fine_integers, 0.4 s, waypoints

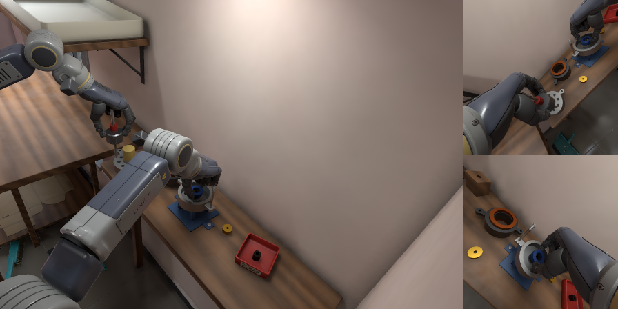R 630 -44 83, 7 1 -100, 97 25 7, 16, tips 14 25 124, 15 68 125, 7 44 64, -10 43 57, -21 41 52. L 540 196 152, 0 0 -100, -97 26 0, 36, tips 15 -20 124, 23 -72 125, 6 -72 125, -10 -42 56, -22 -42 51. Base. Camera 268 -427 587, 63 51 -59, 70 -70 16
62984,-4444,8278,18927,24471,828,1582,1429,2540,12408,1480,6793,12500,651,4450,6415,-998,4275,5720,-2145,4095,5236,54046,19628,15248,19099,-24904,38,3641,1496,-2037,12421,2349,-7152,12531,560,-7204,12516,-974,-4247,5601,-2199,-4192,5054,0,0,0

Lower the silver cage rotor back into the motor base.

62936,-4350,7387,19179,24785,18,110,1424,3168,12295,1614,6287,12365,651,4452,6407,-1007,4300,5698,-2103,4094,5238,53997,19618,15361,19100,-24908,49,2249,1747,-4853,11610,2148,-5728,12190,624,-5741,11953,-987,-4226,5629,-2149,-4154,5079,22,-4,6
